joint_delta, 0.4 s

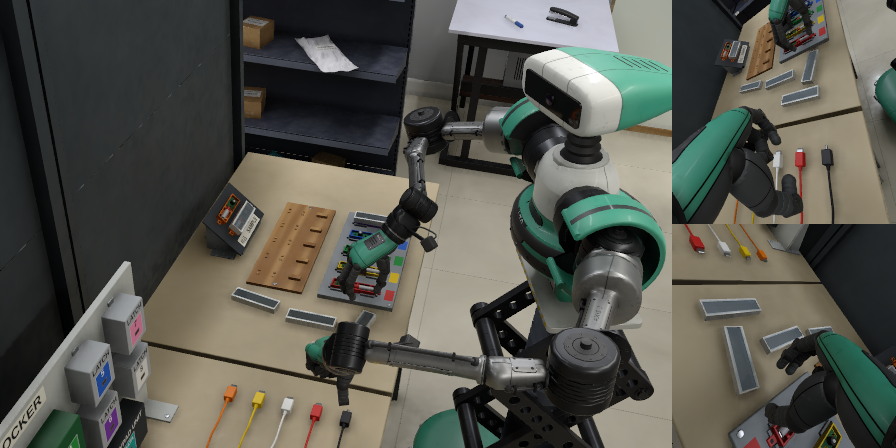R joints 72 41 -85 127 33 -77 71, 419 -17 899, 3 2 -100, 95 31 3, 44, tips 14 17 125, 23 76 125, 7 77 125, -10 40 66, -22 38 59. L joints 98 70 -98 88 126 -69 -71, 491 311 958, 0 0 -100, -17 98 0, 25, tips 16 -19 106, 16 -74 108, 7 -44 74, -10 -40 66, -21 -39 59. Torso joints 264. Base. Camera 578 1225 1946, -6 -82 -57, -100 3 6

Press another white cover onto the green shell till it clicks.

R476307504391440251737501t500500500i500500500m500500500r500500500l500500500 L500500500500500500500501t500501500i500500500m500500500r500500500l500500500 B500500500
